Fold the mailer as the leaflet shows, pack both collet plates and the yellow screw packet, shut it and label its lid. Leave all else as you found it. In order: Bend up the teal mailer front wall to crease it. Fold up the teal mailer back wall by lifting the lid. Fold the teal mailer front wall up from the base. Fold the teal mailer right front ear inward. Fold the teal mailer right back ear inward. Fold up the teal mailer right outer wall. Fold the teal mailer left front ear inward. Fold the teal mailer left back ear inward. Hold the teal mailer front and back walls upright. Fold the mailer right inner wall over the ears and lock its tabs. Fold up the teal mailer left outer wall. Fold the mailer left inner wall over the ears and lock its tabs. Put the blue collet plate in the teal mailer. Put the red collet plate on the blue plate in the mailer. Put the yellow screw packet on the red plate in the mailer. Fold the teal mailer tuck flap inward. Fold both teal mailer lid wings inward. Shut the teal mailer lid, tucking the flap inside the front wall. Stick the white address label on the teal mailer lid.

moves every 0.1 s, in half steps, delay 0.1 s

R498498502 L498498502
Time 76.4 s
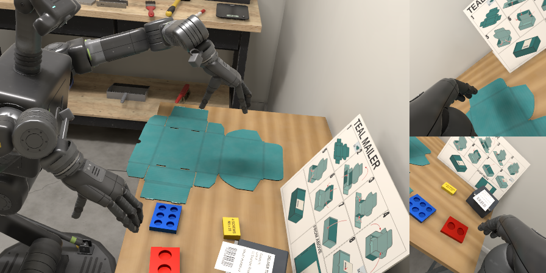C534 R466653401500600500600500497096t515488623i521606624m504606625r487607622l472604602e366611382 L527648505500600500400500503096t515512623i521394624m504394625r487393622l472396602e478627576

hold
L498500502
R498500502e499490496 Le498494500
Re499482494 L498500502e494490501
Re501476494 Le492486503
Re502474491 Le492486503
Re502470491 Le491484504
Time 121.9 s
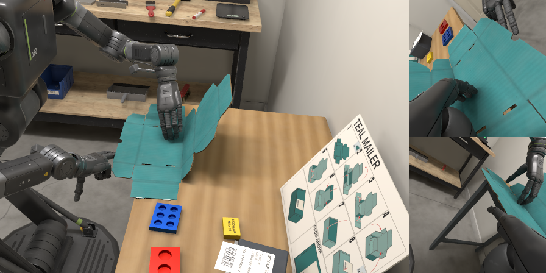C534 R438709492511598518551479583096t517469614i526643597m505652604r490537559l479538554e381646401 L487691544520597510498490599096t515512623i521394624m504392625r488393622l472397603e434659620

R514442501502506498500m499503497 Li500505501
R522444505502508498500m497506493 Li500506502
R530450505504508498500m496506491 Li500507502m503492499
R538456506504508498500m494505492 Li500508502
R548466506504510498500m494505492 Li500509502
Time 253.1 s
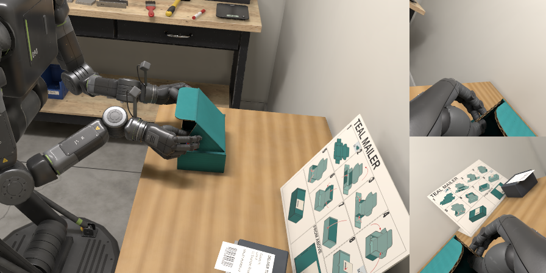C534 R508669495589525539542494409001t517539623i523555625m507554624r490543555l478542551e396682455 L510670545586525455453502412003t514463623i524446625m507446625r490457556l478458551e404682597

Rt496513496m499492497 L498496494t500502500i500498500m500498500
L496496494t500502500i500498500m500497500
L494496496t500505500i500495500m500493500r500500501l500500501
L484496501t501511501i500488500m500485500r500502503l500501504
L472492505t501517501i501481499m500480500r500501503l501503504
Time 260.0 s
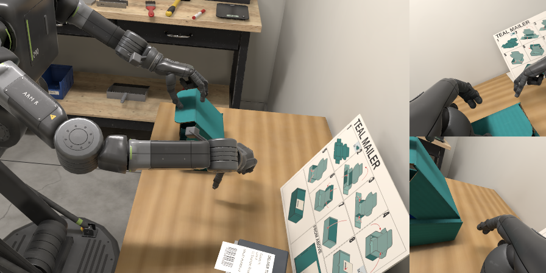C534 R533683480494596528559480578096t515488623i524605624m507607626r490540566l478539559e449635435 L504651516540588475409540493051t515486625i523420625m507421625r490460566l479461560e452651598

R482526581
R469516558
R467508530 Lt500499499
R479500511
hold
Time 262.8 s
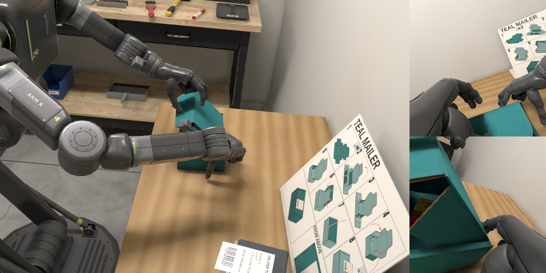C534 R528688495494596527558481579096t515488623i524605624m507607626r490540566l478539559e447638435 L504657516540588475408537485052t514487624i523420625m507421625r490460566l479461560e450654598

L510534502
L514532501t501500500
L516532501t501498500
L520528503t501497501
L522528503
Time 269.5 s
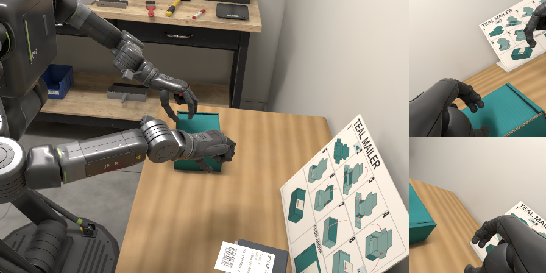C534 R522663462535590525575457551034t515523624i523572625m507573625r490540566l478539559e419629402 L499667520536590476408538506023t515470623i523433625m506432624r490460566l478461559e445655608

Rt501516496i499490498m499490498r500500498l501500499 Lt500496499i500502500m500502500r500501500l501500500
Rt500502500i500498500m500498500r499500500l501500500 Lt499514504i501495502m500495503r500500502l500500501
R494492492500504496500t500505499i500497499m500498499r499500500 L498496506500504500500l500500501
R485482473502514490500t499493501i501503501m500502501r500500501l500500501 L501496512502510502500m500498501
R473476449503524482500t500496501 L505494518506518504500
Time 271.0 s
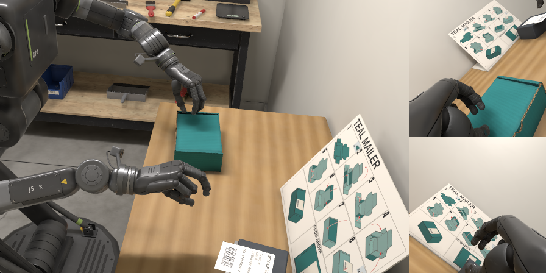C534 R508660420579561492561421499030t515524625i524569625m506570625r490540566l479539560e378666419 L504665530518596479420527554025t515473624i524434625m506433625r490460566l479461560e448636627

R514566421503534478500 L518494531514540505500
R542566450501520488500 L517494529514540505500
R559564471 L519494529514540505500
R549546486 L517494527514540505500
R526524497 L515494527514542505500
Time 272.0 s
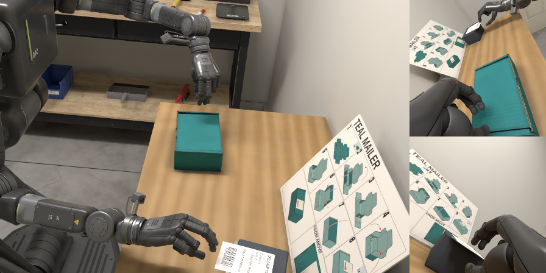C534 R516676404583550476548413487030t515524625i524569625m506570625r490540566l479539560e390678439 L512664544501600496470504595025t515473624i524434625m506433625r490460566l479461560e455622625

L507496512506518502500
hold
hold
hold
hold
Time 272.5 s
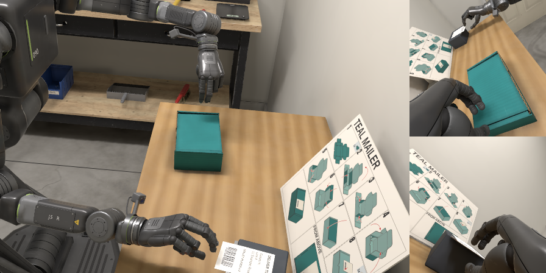C534 R516677404583550476548414486030t515524625i524569625m506570625r490540566l479539560e390678439 L513663546500600500481500598025t515473624i524434625m506433625r490460566l479461560e456622623

L496498502
hold
hold
hold
hold
R498498500
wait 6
Re500498494
Re498498492
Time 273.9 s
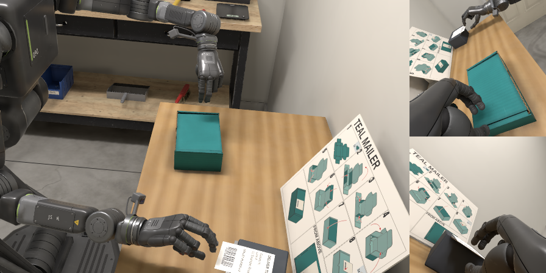C534 R516677404583550476548414486030t515524625i524569625m506570625r490540566l479539560e390678439 L513663546500600500481500598025t515473624i524434625m506433625r490460566l479461560e456622624

Re498496490
Re498496490
Re497496488
Re495494484
Re495492480
Re493490474
Re490484462
Re485474443
R500496502e480458415
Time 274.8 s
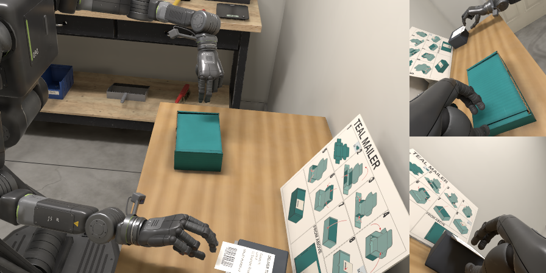C534 R516677404583550476548414486030t515524625i524569625m506570625r490540566l479539560e389678439 L513663546500600500481500598025t515473624i524434625m506433625r490460566l479461560e456622624

Re478438387
Re481420365
Re487400350
R491528472e491406366
Re495422396
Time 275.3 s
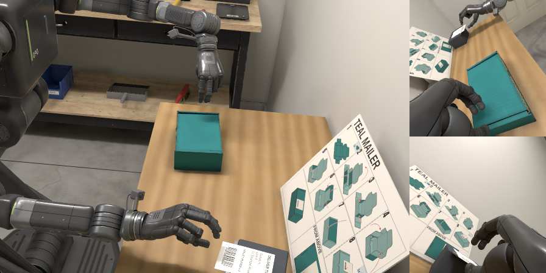C534 R518672408588544480542410490030t515524625i524569625m506570625r490540566l479539560e387669423 L513663546500600500481500598025t515473624i524434625m506433625r490460566l479461560e456622624

hold
hold
hold
R502496504t500502500
R516496499502500500500t500506500i500495500m500495500
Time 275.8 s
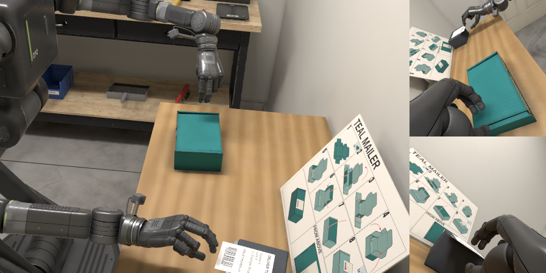C534 R516677404583550476548414486030t515525625i524569625m506570625r490540566l479539560e387663415 L513663546500600500481500598025t515473624i524434625m506433625r490460566l479461560e456622624

R532496494504502500500t500506500
R542494492t500506500i500495500m500495500
R542494492502500500500t500505500i500495500m500495500
R526494495t500505500i500495500m500495500
Rt500505500i500495500m500495500
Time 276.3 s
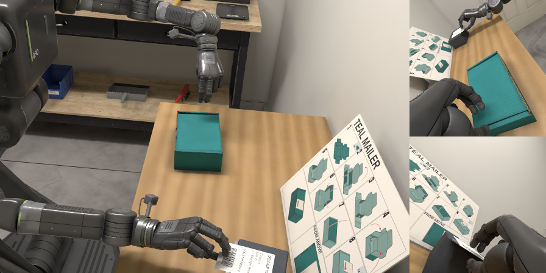C534 R525676402583551477548414485014t515533625i524561625m506562625r490540566l479539560e395663417 L513663546500600500481500598025t515473624i524434625m506433625r490460566l479461560e456622624

Rt500505500i500495500m500495500
Rt500505500i500495500m500495500
Rt500505500i500495500m500495500
Rt500506500i500494500m500495500
R500498502t500503499i500499499m500499499
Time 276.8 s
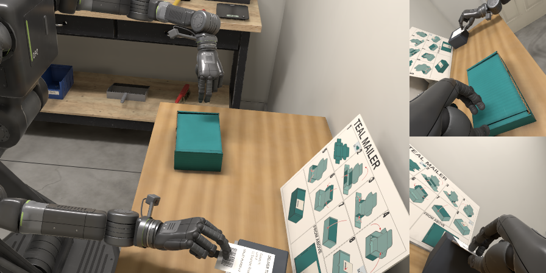C534 R525676402583551477548414485003t515538625i524555626m506556626r490540566l479539560e395663417 L513663546500600500481500598025t515473624i524434625m506433625r490460566l479461560e456622624

Rt500508497i499497498m500497498r500500499l500500499
Rt501514495i498495497m500495497r500500497l500500497
Rt501515494i498492497m499493497l501500497
Rr500500497
Rt501511495m499492496r500500497l501501498
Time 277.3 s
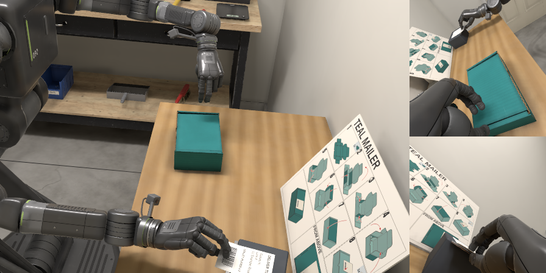C534 R525676402583550477548414485000t515542624i524555625m506556625r490540563l479539557e395663417 L513663546500600500481500598025t515473624i524434625m506433625r490460566l479461560e456622624

Rt502511496i498492497l501500498
R498502502498498500500r500500497l500500498
R496502502494498498500r500500497l500500498
R494490502492496498500l500500498 L498498502
R490468502r500501497l500501498
R484438505
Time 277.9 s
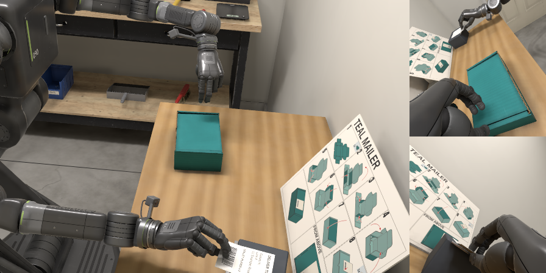C534 R525674402584549476547413489000t515543624i523554625m506554624r490540559l479540553e395662416 L513663546500600500481500598025t515473624i524434625m506433625r490460566l479461560e456622624

R476406507
R473392521m500495498r499501499l500501499
R474396545500498500500
R476426579500494500500
R478460613500492500500t501511496r500501499l500501499
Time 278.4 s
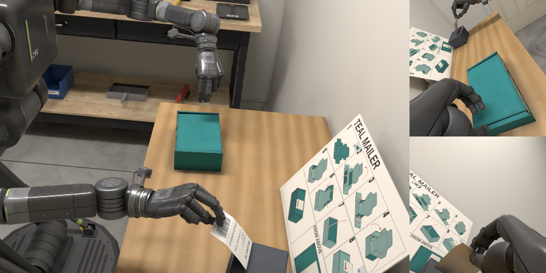C534 R520654408584549477547413489000t515543624i523554625m506554624r490542557l478541552e391654407 L513663546500600500481500598025t515473624i524434625m506433625r490460566l479461560e456622624

R477488637500490500500
R477498649500488500500
R477500647500488500500e518540537
R477502647500488500500
R477500645500488500500
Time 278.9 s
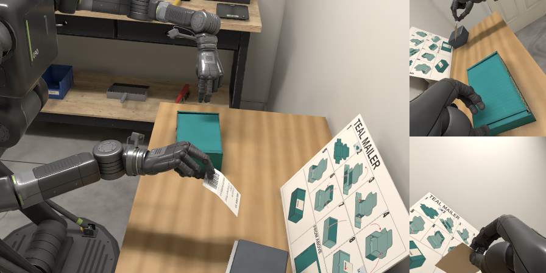C534 R515652440586549484548413493000t515543624i523554625m506554624r490542556l478542551e392656409 L513663546500600500481500598025t515473624i524434625m506433625r490460566l479461560e456622624

R477502645500488500500
R477502647500488500500
R477502647500488498500e530554579
R477500647500488498500
R477502645502488500500
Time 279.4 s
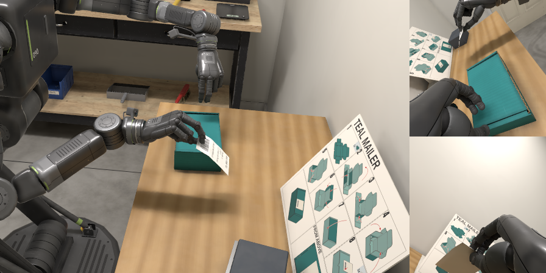C534 R510653475587549492548413498000t515543624i523554625m506554624r490542556l478542551e399667423 L513663546500600500481500598025t515473624i524434625m506433625r490460566l479461560e456622624

R475502645500488500500
R475502645500488500500
R479510633500490500500
R481526609500492500500
R485546571500494500500
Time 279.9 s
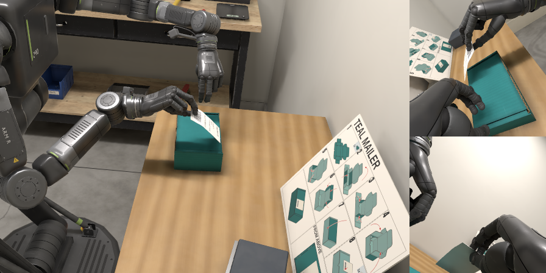C534 R505656511587549500549413502000t515543624i523554625m506554624r490542556l478542551e406678448 L513663547500600500481500598025t515473624i524434625m506433625r490460566l479461560e456622624

R488560535
R492552508
R494530498
hold
R498500498
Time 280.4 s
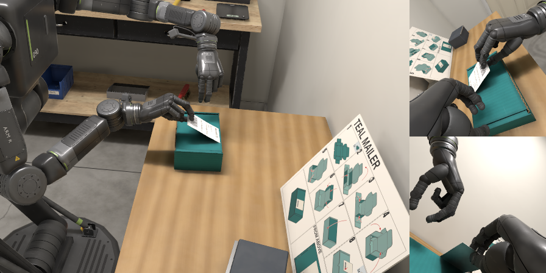C534 R503665515587548501548413503000t515543624i523554625m506554624r490542556l478542551e403680451 L513663546500600500481500598025t515473624i524434625m506433625r490460566l479461560e456622624

hold
L500500492
R500498498504502504500 L510506459
R498500498508502506500 L522514423502500500500e535500434
R496510500 L529518396e542500412
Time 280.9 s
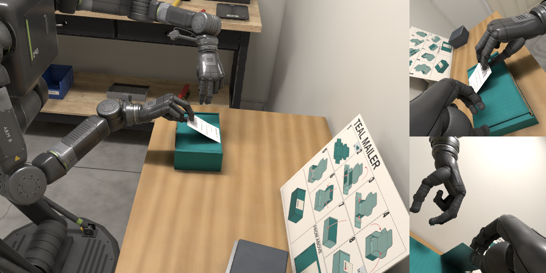C534 R503665516586550502550413501000t515543624i523554625m506554624r490542556l478542551e403680452 L515665540499600500481500598025t515473624i524434625m506433625r490460566l479461560e459622618

R492522500 L529520392e539500406
R488530503500502500500 L525522397e531504406
R486528507 L523522405
R490516506 L515532433
Rt500510496r500501500 L506544464
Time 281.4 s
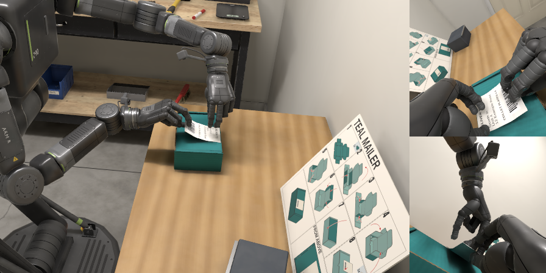C534 R501671516586551502551414499000t515543624i523554625m506554624r490542556l478542551e400681453 L521670517499600501481499598025t515473624i524434625m506433625r490460566l479461560e466623597

R498498500 L501542488
L500526496
L498512500
L498514502t499500500i500499500
L498514502m500499501
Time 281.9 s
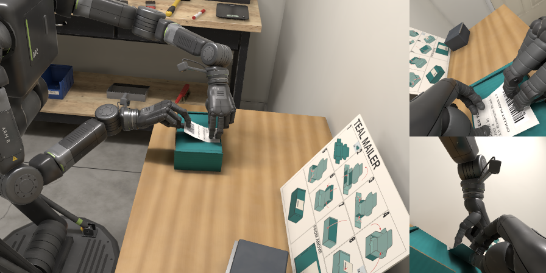C534 R501671516586551501551414499000t515542624i523553625m506554624r490543556l478542551e400681453 L522676516500600500481500598025t516474624i524434625m506434625r490460566l479461560e466626594

hold
hold
R500498500502500500500t500506498i500497499m500498499 Lm500498501
R502498500504502500500t501500500i500499500m500499500
R502496500506502500500t500499500i500501500m500501500 Lt498499500i500498501m500498502
R500496500t500498500i500502500m500502500
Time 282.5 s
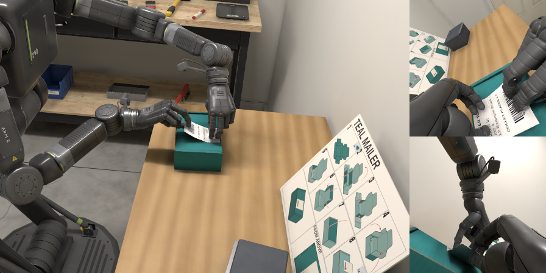C534 R501671516586550502550414497000t515541624i523554625m506554625r490543556l478542551e400681453 L521676516500600500481500598025t516474624i524434625m506434625r490460566l479461560e466626594

R498496500t500498500i500503500m500503500 Lm501497502
R494496498t500497500i500504500m500503500 Li500497501
R490496498t500490500i500509500m500508500r500498503l501498502
R486496499t500489499r500497504l500499502
R484494501t500490499r500498506l500499504 Lt498498500m500496502
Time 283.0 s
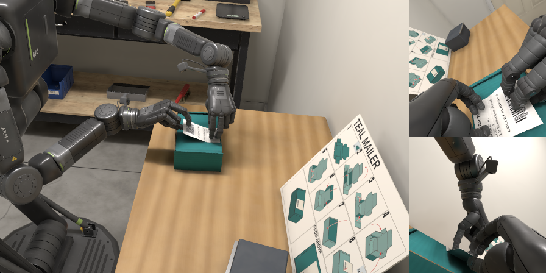C534 R501671516586551502551414496013t515533625i523560625m506560625r490542557l478541552e400681453 L522675516500600500481500598025t515474624i524434626m507435625r490460566l479461560e466626594

R500496500t500494499l500499503 L500498500500500500500i500497500
Rr500500503l501497504 Lm500495502
Rm500501501r500500502l501498503 Li500497500m500495502
Rt500501500r500500502l501499503 Lt501501500i500501500
Rt500502500r500500502
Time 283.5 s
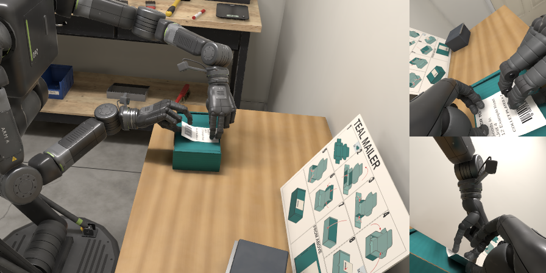C534 R501671516586550502551414496024t515525624i523564625m506564625r490540563l479538557e400681453 L522675515500600500481500598025t514472624i524431626m507433626r490460566l479461560e466626594

Rt500503500r500500502 Li500502500
R500498502t500503500r500500502l500500501 L498502500
L496508502
R498498502t500502501 L496510502m499497501
R492498500t500502501l500501501 L496510502502498502500
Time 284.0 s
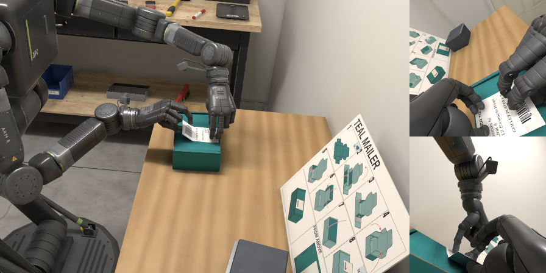C534 R501671516586551502551414496021t515528624i523564625m506565626r490540566l479538559e400681453 L522675515500600499481501598025t515473624i524433626m506433625r490460566l479461560e466626594

R488500501
R486500499 Lm500497501
R484500499t501501500
R480498501
R472496501 Lt501500500
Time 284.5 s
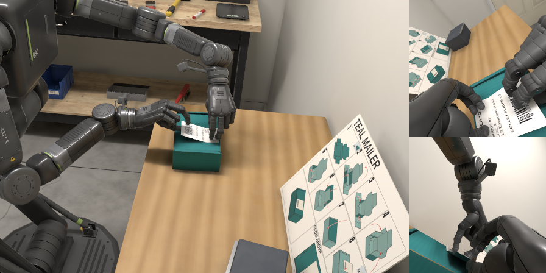C534 R498671516586550502550414496020t515530625i523564625m506565626r490540566l479539560e398681453 L521675515500600500480500598025t516473624i524433625m506433625r490460566l479461560e466626594

R466494502t500500499
R468492500
R478494501 Lt498501500i500499500
Lt497501500m500501500
Lt496501500m500503499
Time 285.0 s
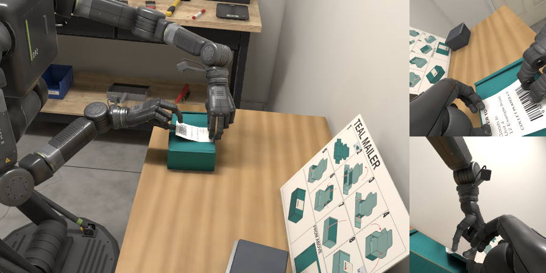C534 R493670516586550502550414496020t515530624i523564625m506565626r490540566l479539560e394682452 L521675515500600500480500598026t517473624i524434625m506430626r490460566l479461560e466626594

hold
Lt496501500
Li500498501
R502500500 Lt495501500
R504502500
hold
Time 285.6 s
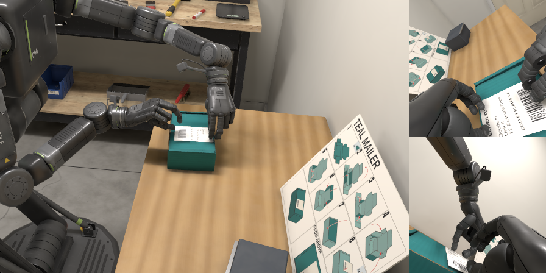C534 R493670516586550502550414496020t515530624i523564625m506565626r490540566l479539560e395682452 L521675515500600500480500598025t515473624i523434625m506433625r490460566l479461560e466626594

Lt497502501
Lt498502501
Li501497501
R498498500 L500508504i501497500
R476492497 L500496502500500500500
R451484488 L494482500t498503500
R440476463 L458478500t499503500
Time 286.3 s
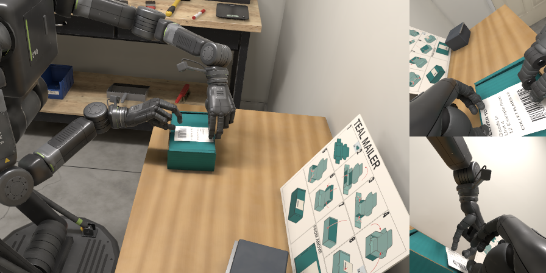C534 R491670516586551502551414496020t515530624i523564625m506565626r490540566l479539560e392682451 L521675515499600500480500598026t513473625i524432625m506433625r490460566l479461560e466626595

R447472435 L420482502500504500500t501500500i500501500
R456470414 L418502504500504500500t502499500i499502500
R461470408 L450514502
R467470406 L482524499
R469472407 L496524498e498506500
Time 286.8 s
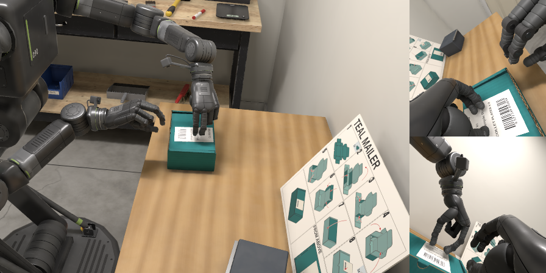C534 R480663499586550502551414496020t515530624i523564625m506565626r490540566l479539560e382675432 L509675516500600500482500598026t514474625i523433625m506433625r490460566l479461560e463628603

R479480437 L500516500
R489492473 Lt501498500
hold
R502500502
L500498502m501499501
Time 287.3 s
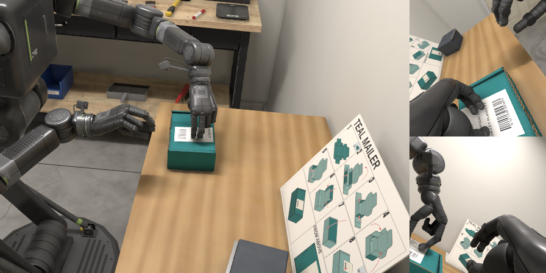C534 R476660489586550502550414496020t515530624i523564625m506565626r490540566l479539560e378670424 L508676515500600500482500598027t514475625i523433625m506433625r490460566l479461560e463627603

L496482502t501497499i501500500
L472478501
L444482501t500500499
L440502501t500501500
L460516502
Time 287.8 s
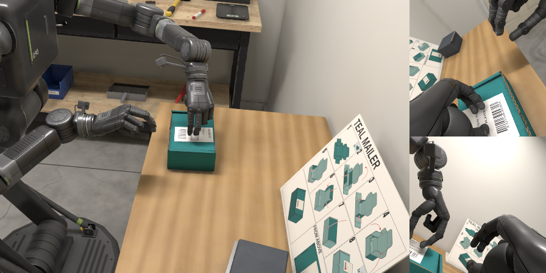C534 R477661489586551502551414496020t515530624i523564625m506565626r490540566l479539560e378670424 L502673515499600500482500598025t515472624i524433625m507432626r490460566l479461560e462627607

L484522501i499500500
L496522500
L500516500m499501499
hold
hold
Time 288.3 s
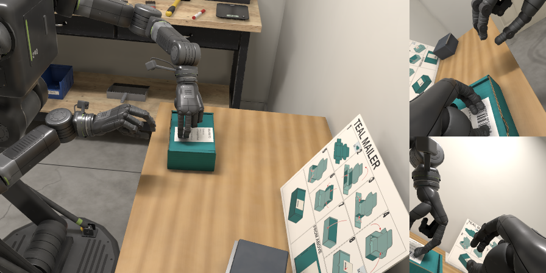C534 R476660489586550502550414496020t515530624i523564625m506565626r490540566l479539560e378670424 L499676515500600499482501598025t515473624i523433625m507434625r490460566l479461560e461629608

Li501500500m500499501
Lt500501501
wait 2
L499482512t500507500i500494500m500492501
L497456524t500515500i500489500m500485501e499472526
L493440556t500519500i500484500m500480500
L484448587t500513500i500487500m500488500
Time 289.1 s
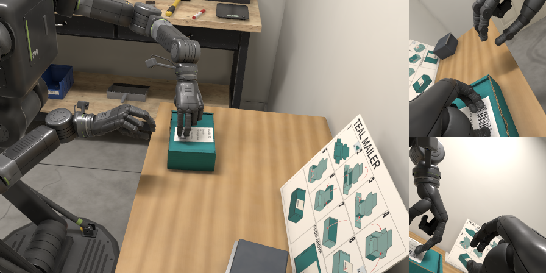C534 R477661489586551502551414496020t515530624i523564625m506565626r490540566l479539560e378670424 L499672518499600500482500598042t515482625i524426625m506424626r490460566l479461560e461625612

L479460611t500506500m500495499
L478466615
L478466615
L478468615
L480468613e436474581
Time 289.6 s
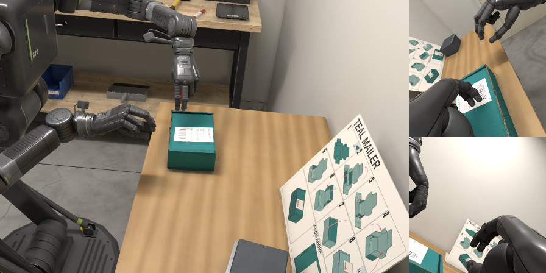C534 R476661489586550502551414496020t515530624i523564625m506565626r490540566l479539560e378670424 L494662543500600500482500598061t515491625i524416625m506415625r490460566l479461560e449621634

L481470605e437472571
L487478571
hold
hold
hold
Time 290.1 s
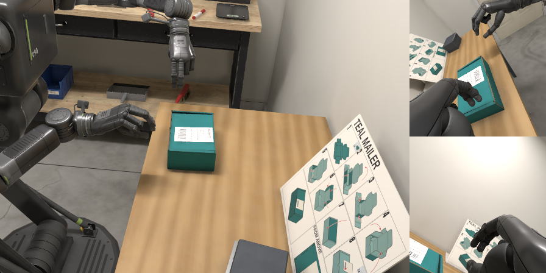C534 R476660489586550502550414496020t515530624i523564625m506565626r490540566l479539560e378670424 L490658561500600500482500598061t515491625i524416625m506415625r490460566l479461560e440617644

hold
hold
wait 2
L502500498
hold
hold
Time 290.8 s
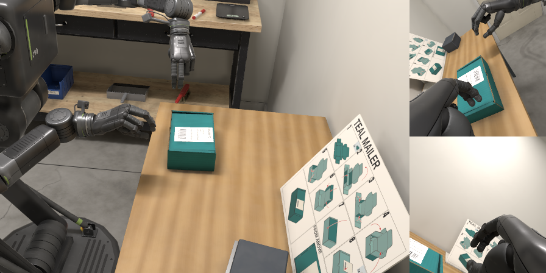C534 R476661489586550502551414496020t515530624i523564625m506565626r490540566l479539560e378670424 L491658560499600500482500598061t515491625i524416625m506415625r490460566l479461560e441617643

hold
hold
hold
hold
hold
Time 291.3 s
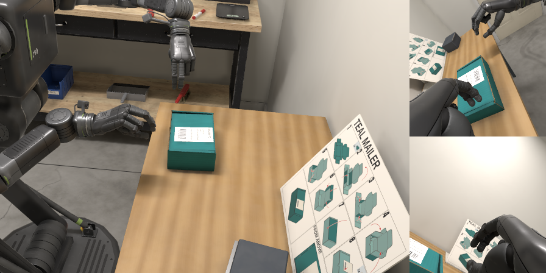C534 R476661489586550502551414496020t515530624i523564625m506565626r490540566l479539560e378670424 L491658560499600500482500598061t515491625i524416625m506415625r490460566l479461560e441617643

hold
hold
hold
